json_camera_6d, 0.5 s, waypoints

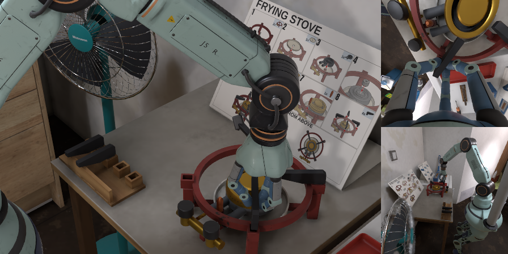R 121 131 1085, -4 79 62, 100 7 -2, 6, tips 0 -15 146, 5 7 144, -6 7 143. Base. Camera 909, -1 -79 -61
{"arm": {"position": [0.121, 0.131, 1.085], "rotation": [0.060, -0.615, 0.786, 0.997, 0.067, -0.024], "gripper": 0.006, "thumb": [0.000, -0.015, 0.146], "index": [0.005, 0.007, 0.144], "middle": [-0.006, 0.007, 0.143]}, "base": [0.000, 0.000, 0.000]}

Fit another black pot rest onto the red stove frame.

{"arm": {"position": [0.121, 0.134, 1.089], "rotation": [0.059, -0.623, 0.780, 0.997, 0.071, -0.018], "gripper": 0.009, "thumb": [0.000, 0.007, 0.133], "index": [-0.013, -0.008, 0.128], "middle": [0.012, -0.007, 0.129]}, "base": [0.000, 0.000, 0.000]}
